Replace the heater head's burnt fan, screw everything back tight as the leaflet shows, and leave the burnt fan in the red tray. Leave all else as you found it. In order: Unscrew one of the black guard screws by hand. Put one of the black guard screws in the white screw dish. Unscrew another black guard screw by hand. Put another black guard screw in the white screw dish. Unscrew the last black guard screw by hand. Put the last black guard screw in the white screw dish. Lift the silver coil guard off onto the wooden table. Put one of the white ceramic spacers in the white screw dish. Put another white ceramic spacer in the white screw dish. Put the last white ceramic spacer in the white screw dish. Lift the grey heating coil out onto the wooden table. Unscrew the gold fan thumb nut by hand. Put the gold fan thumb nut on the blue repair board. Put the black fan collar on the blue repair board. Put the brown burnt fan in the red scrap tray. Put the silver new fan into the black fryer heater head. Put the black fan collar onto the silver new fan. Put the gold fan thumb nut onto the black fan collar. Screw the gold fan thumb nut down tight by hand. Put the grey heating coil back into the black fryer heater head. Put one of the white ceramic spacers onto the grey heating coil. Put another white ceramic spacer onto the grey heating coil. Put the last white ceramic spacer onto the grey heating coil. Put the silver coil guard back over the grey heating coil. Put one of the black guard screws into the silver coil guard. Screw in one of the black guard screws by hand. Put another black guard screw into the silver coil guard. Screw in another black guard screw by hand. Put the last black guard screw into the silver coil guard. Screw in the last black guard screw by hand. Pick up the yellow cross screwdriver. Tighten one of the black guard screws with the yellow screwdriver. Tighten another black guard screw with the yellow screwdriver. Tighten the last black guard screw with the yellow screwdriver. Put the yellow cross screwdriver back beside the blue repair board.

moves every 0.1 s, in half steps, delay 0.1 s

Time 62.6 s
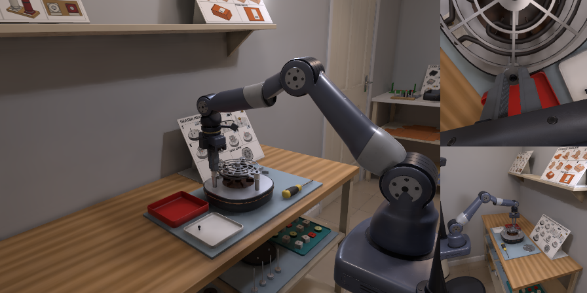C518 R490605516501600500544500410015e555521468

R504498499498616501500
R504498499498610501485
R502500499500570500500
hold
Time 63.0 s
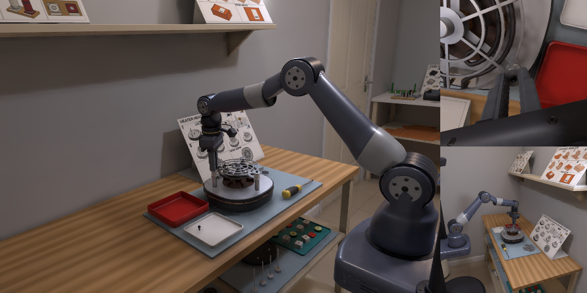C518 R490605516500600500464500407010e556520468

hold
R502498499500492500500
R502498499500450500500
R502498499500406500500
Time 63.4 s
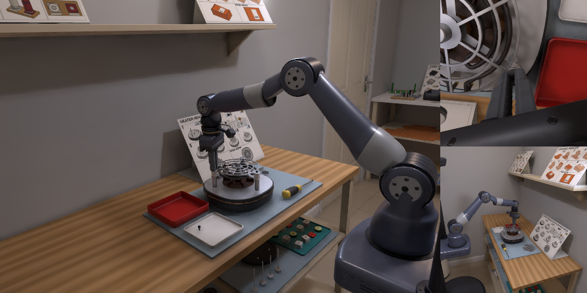C518 R490605516501600500467500406007e555521468

R502498499500386500500
R502498499500382500500
R502498499500382500500
R500498497500382500500
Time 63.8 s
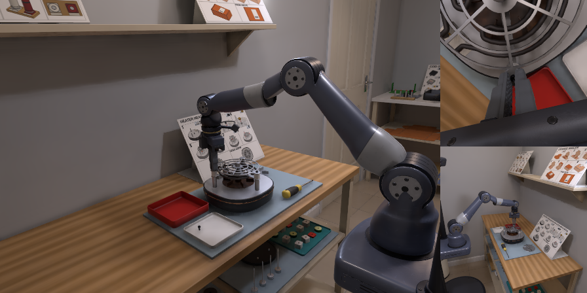C518 R490605516500600500550500413007e555521468

R502498496500382500500
R502498496500382500500
R502498496500380500500
R502500496500382500500
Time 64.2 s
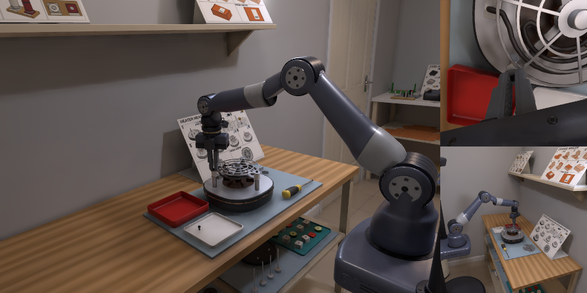C518 R490605516500600501599500485007e556520468

R502500496502384499500
R503500498500384497500
R503500498499384498500
R503500498499384498500
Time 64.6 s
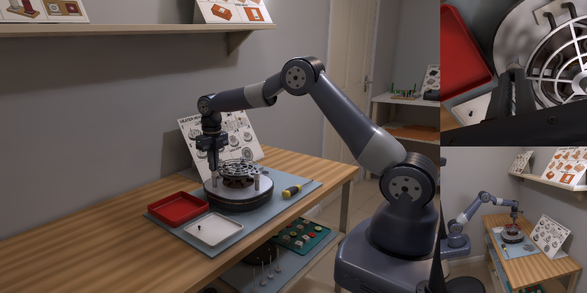C518 R490605516500600500574500568007e556520468

R503500498502382499500
R503500498502382499500
R503500498500382497500
R503500498500382497500
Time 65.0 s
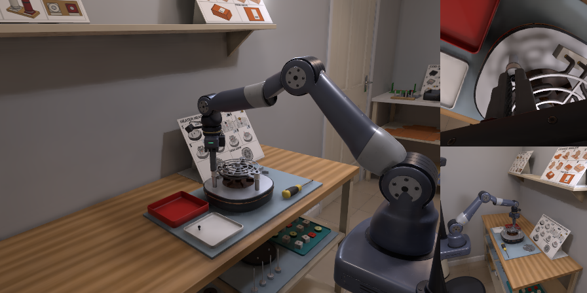C518 R490605516499600500493500600007e556520468

R503500498500384500500
R503500498500384500500
R503500498502382499500
R504500499502382499500
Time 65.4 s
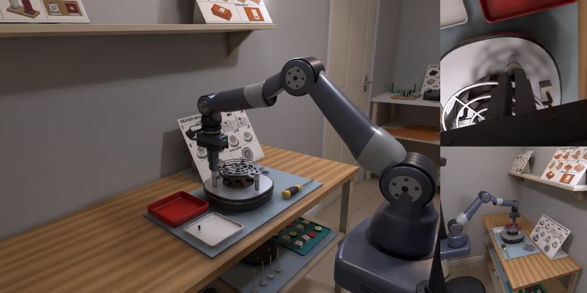C518 R490605516500600500418500557007e556520468

R504500499502382499500
R504500499502382499500
R503500498500382497500
R502500499499390498500
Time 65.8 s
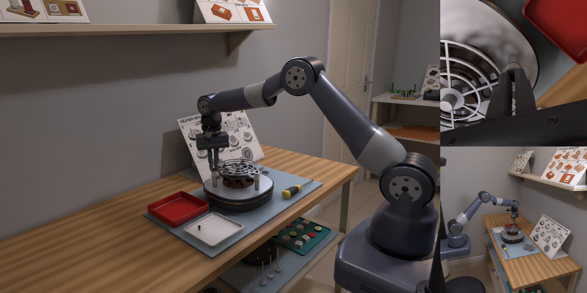C518 R490605516500600500404500471007e556520468

R502500499500432500500
R502500499500476500500
hold
hold
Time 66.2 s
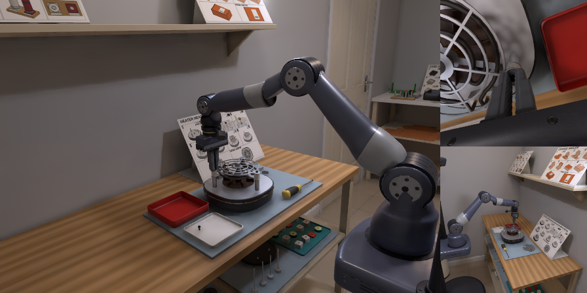C518 R490605516501600500424500435007e555521468

R502500499500502500510
R502500499500502500508
hold
hold
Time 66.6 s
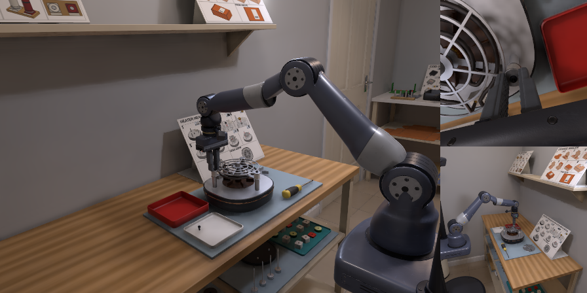C518 R490605516501600500424501435015e555521468

R503496500501508502500
R503498500501550502500
R503498500498594501500
R502498499498612501500
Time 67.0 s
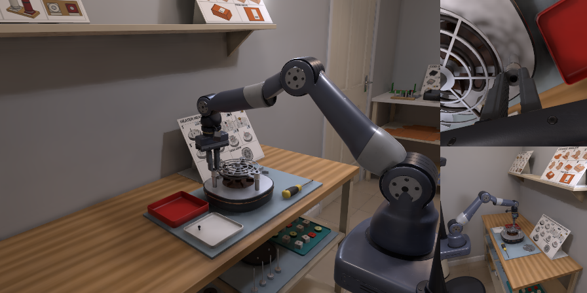C518 R490605516500600500410500457015e555520468

R502498499500618500500
R503498498500618500500
R503498500500616503500
R503498500500618503500
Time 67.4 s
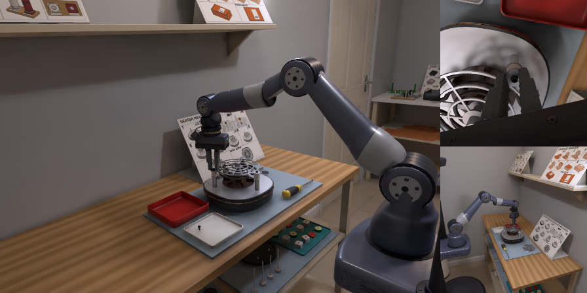C518 R490605516500600500410501543015e555521468

R503498498498618501500
R502498499498618501500
R503498500500618500500
R503498500500616500500
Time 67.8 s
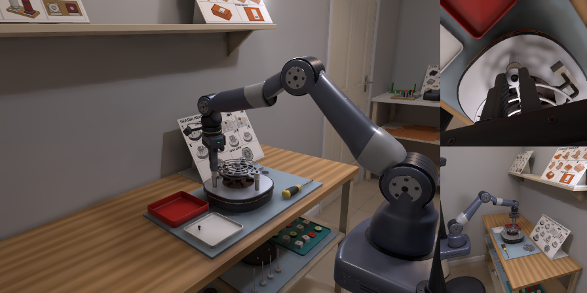C518 R490605516499600500478500597015e556520468

R503498498498616501500
R503498498498616501500
R503498500498620501500
R503500500498618501500
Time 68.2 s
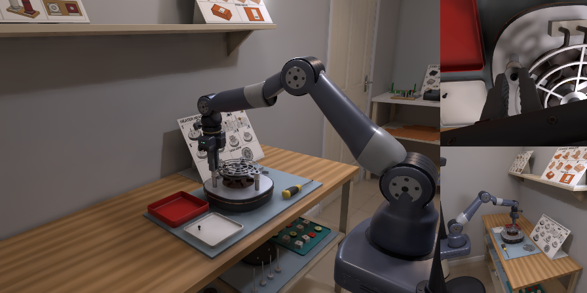C518 R490605516500600500562500578015e556520468

R503498500498616501500
R502498499500618500500
R502498499500618500500
R502498499501616502500
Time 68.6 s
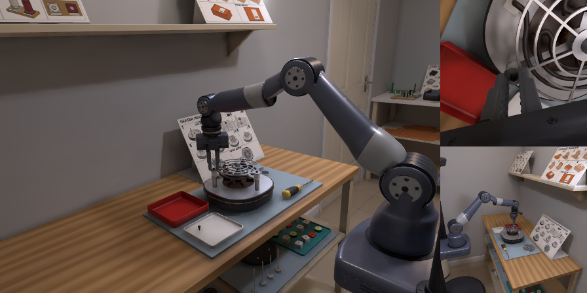C518 R490605516500600500600500500015e555520468

R504498499501618502500
R504498499500618503500
R503498500498618501500
R502498499498616501500
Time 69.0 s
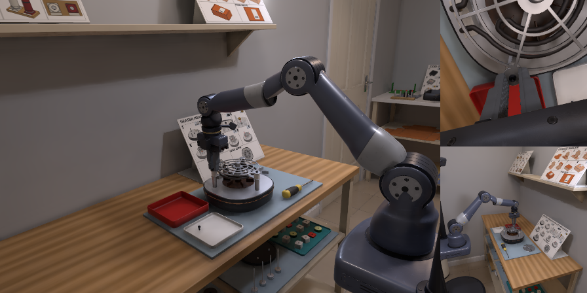C518 R490605516500600500563500422015e556520468

R502498499500618500500
R502498499500618500500
R503498500501610502485
R503498500501568502500
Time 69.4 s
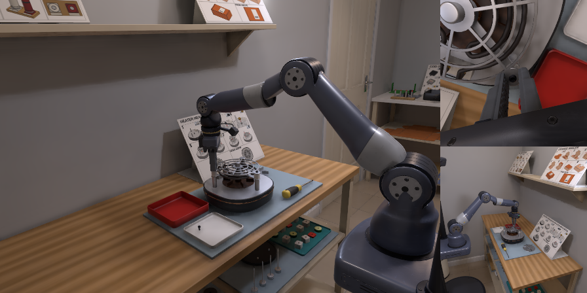C518 R490605516501600500479500402015e555521468

hold
hold
R503498498500492500500
R503498498500450500500
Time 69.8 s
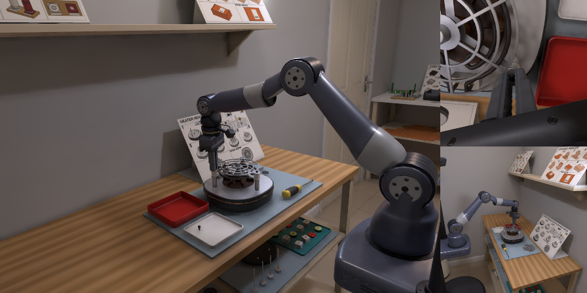C518 R490605516501600500461501408008e555520468

R503498498500406500500
R503498498500386500500
R503498498499382498500
R503498498500380497500
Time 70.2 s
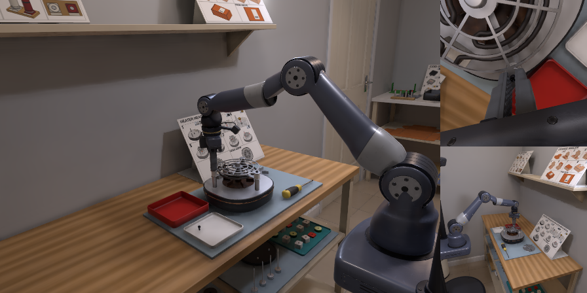C518 R490605516500600501528501404008e556520468

R503498498502380499500
R503498498500382500500
R503498498499380498500
R503498498500380497500
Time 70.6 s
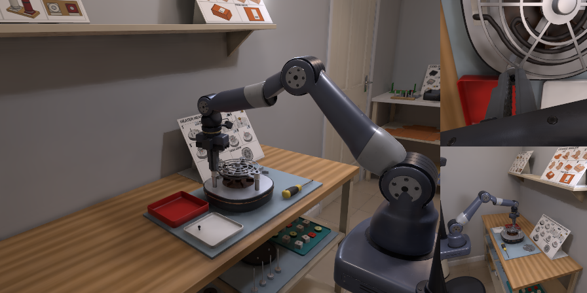C518 R490605516500600501593501463008e556520468

R503498498502384499500
R503498498499382498500
R503498498499380498500
R503498498502382499500
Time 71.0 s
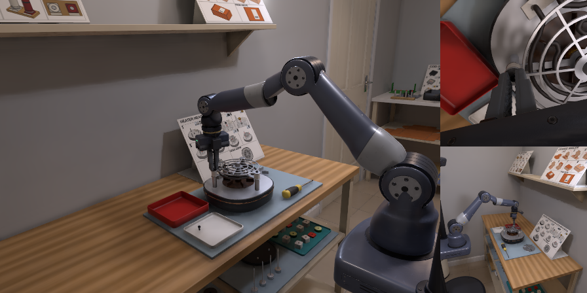C518 R490605516500600500587500549008e556520468

R503500498502382499500
R503500498500384497500
R503500498500384497500
R503500498499382498500
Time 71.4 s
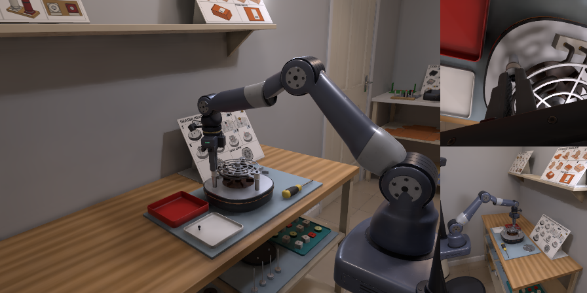C518 R490605516500600500515500599008e556520468

R503500498499382498500
R503500498502382499500
R503500498502384499500
R503500498500384500500
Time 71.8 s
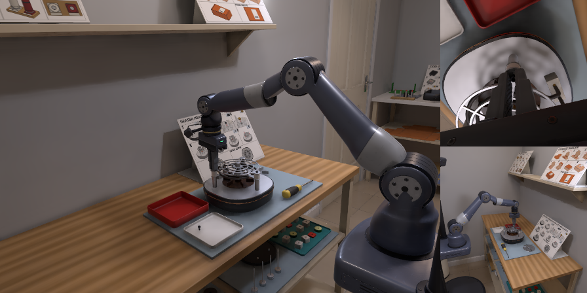C518 R490605516500600500432500574008e556520468

R503500498499382498500
R503500498500382497500
R503500498502382499500
R503500498500382500500
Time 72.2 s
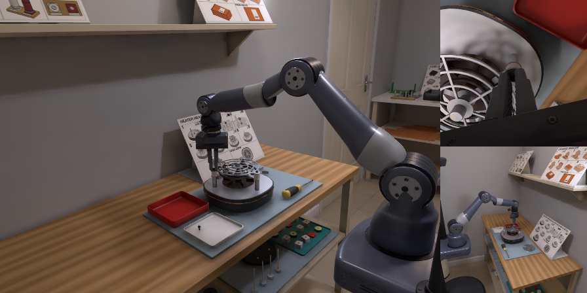C518 R490605516500600500400500494008e555521468

R503500498500390500500
R503500498500432500500
hold
hold
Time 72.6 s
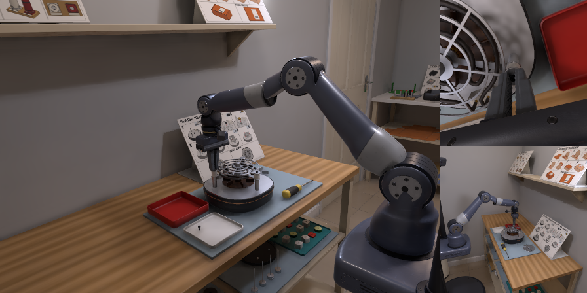C518 R490605516500600500424500435008e556520468

hold
R503500498499500498510
R503500498499500498508
hold
hold
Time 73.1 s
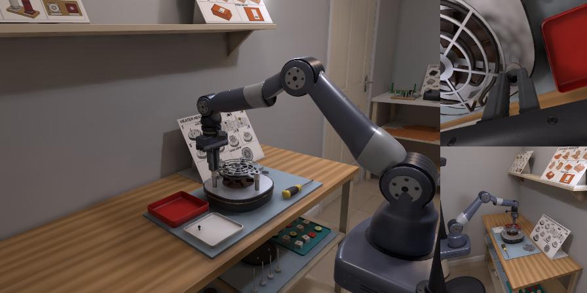C518 R490605516501600500424500434016e555521468

R501498502501528502500
R501498502501576502500
R502498499498606501500
R503498498498616501500
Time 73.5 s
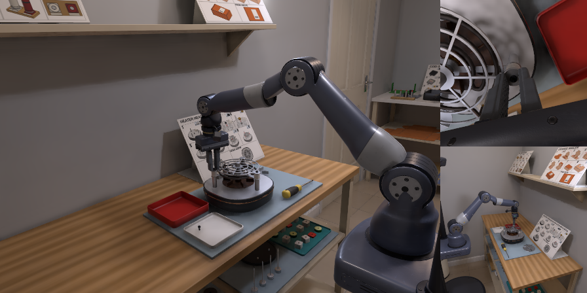C518 R490605516500600500410500457016e555520468

R504498499500618500500
R503498500500618500500
R502498499498618501500
R502498499498618501500
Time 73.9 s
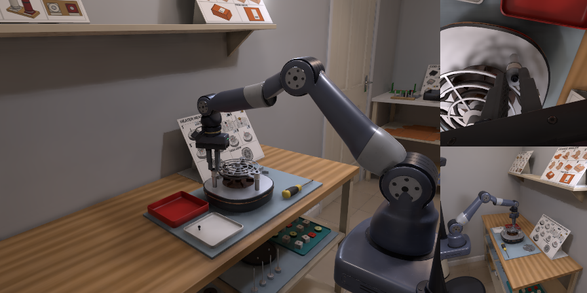C518 R490605516500600500410501543016e555521468

R503498500500618500500
R503498500500618500500
R502498499500618503500
R502498499500616503500
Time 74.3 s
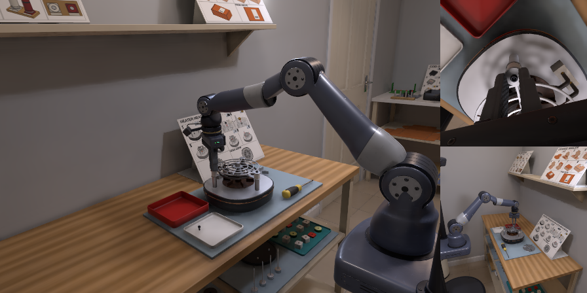C518 R490605516500600500478500598016e555521468

R504498499498618501500
R503498500500616500500
R502498499500618500500
R502498499498618501500
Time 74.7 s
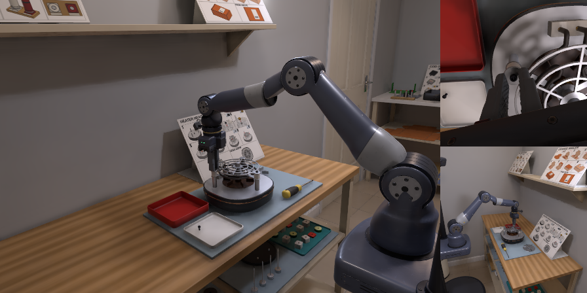C518 R490605516500600500562500579016e556520468

R503498500498618501500
R503498500498618501500
R503500498501616502500
R503498498501616502500
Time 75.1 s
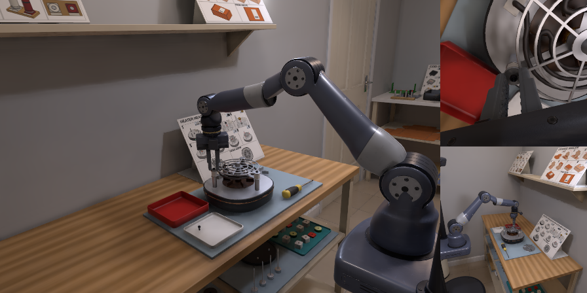C518 R490605516500600500600500501016e556520468

R502498499498618501500
R503498500498618501500
R503498500500618500500
R503498500501616502500
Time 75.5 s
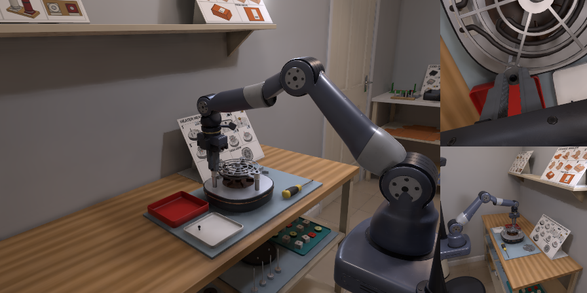C518 R490605516500600500563500422016e555520468

R502498499500616503500
R503498498498616501500
R504498499500592500484
R503498500500544500500
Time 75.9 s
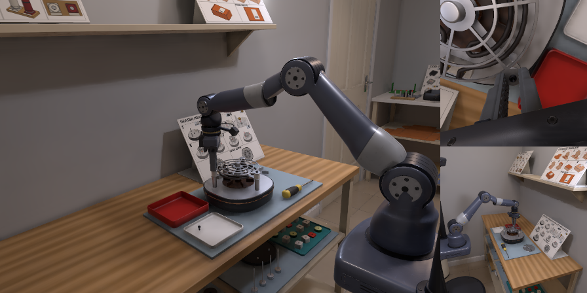C518 R490605516500600500479500402016e555520468

hold
hold
R502498499500474500500
R502498499500426500500
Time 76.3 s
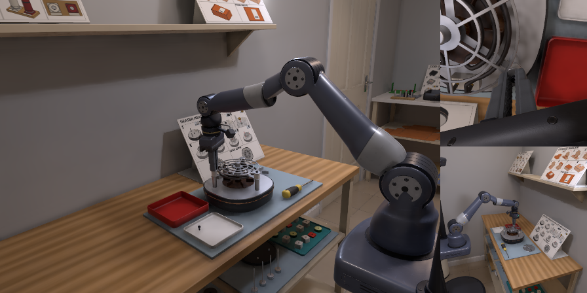C518 R490605516501600500461500408008e555521468

R502498499500392500500
R502498499500382500500
R502498499500382500500
R500498497500382500500
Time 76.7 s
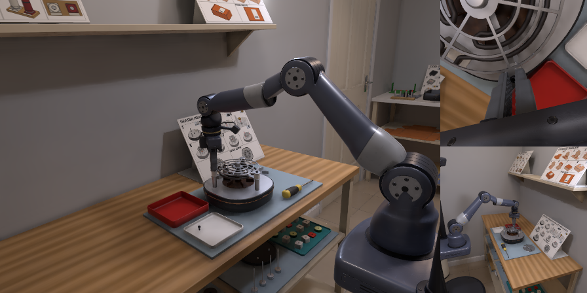C518 R490605516501600500529500404008e555521468

R500498497500382500500
R502498496500382500500
R502498496500382500500
R502498496502382499500
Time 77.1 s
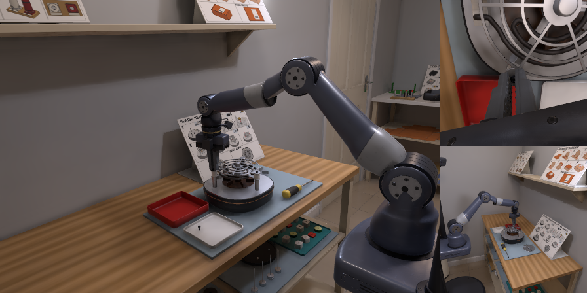C518 R490605516500600500593500463008e556520468

R502498496502382499500
R502498496499382498500
R502498496499382498500
R503498498500382497500
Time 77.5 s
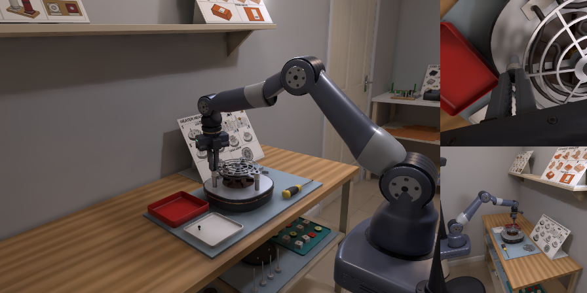C518 R490605516499600501587500549008e556520468

R505498496500380497500
R505498496499382498500
R505498496499382498500
R505498496502382499500
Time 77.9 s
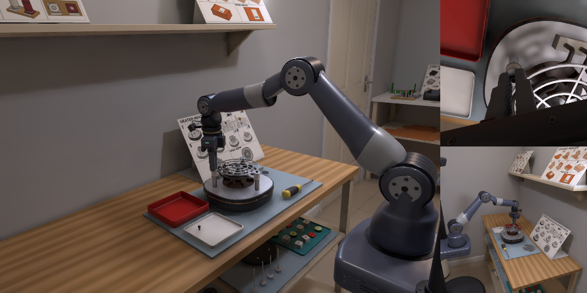C518 R490605516499600500515500599008e556520468

R503498498502384499500
R503498498500382497500
R504498499500382497500
R504498499500384500500
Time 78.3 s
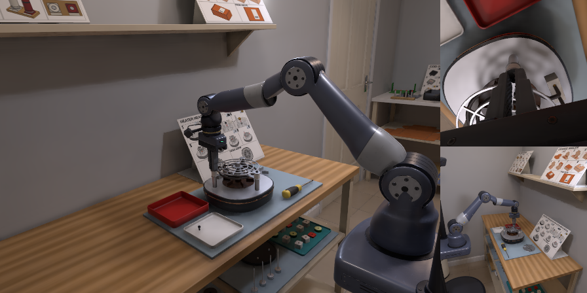C518 R490605516500600500432500573008e556520468

R504498499500380500500
R504498499502382499500
R504498499502384499500
R503498500502384499500
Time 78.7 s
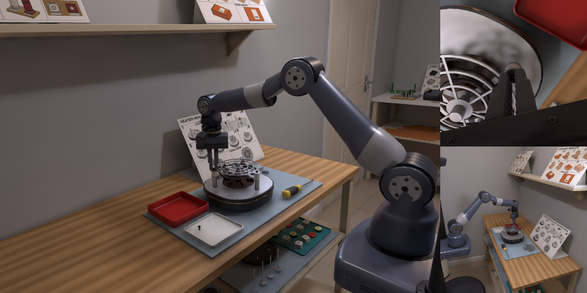C518 R490605516500600500400500493008e556520468

R502498499502408499500
R502498499500456500500
hold
hold
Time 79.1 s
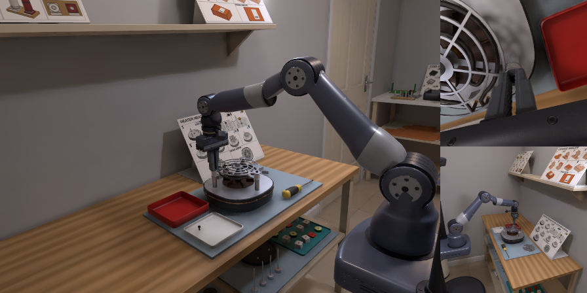C518 R490605516500600500424500435008e556520468

R502500499500500500510
R502500499500500500508
hold
hold
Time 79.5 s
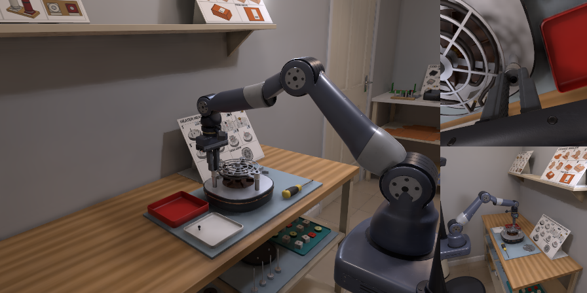C518 R490605516501600500424500435016e555521468

R503496500500508500500
R503496500500550500500
R503498500500594500500
R503498500500612503500
